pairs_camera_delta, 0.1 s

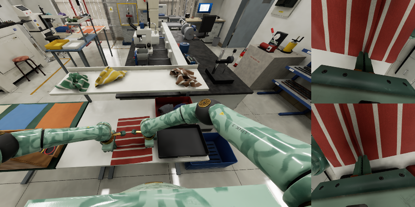R -39 259 674, -1 67 74, -8 -74 67, 2. L -261 275 659, 0 67 74, 9 74 -67, 2. Base. Head -3 48. Camera 688, 0 -67 -74

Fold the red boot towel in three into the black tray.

R: position x=+0 y=-1 z=-1 grip=-2 | L: position x=+0 y=-2 z=-1 rotation rx=+0.1 ry=+0.0 rz=+0.0 grip=-2 | base forward=+0 left=+0 turn_left=+0.0 | head pan=-0.1 tilt=+0.1
